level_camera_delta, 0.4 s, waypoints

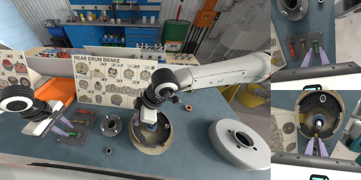R 5 411 185, -27 96 3, -10 0 -99, 17. L -335 463 158, 0 100 0, -10 0 -99, 28. Base. Head 6 47. Camera 537, 0 73 68, 100 0 0

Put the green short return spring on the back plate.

R499509501500500500483 B500500500
